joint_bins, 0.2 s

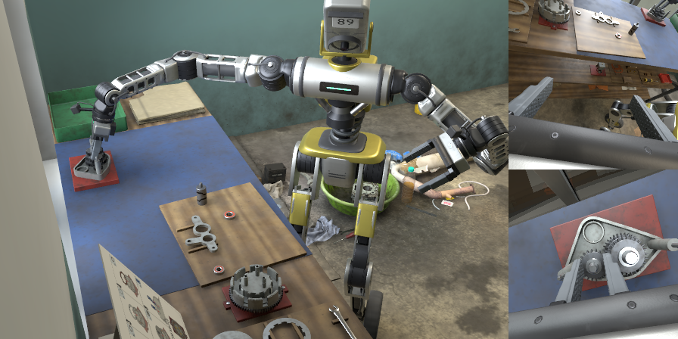R joints 51 91 -55 62 -97 69 30, 347 -734 943, 19 -28 -94, -84 -55 0, 29. L joints 23 54 10 112 -72 93 -26, 397 256 1070, 24 -78 -57, -91 -39 16, 110. Torso joints 399. Base. Camera 1705 242 1864, -81 -26 -53, -30 95 -2

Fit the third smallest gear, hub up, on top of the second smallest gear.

132 129 134 131 124 137 128 67 128 128 128 128 128 128 128 255 128 128 128 128
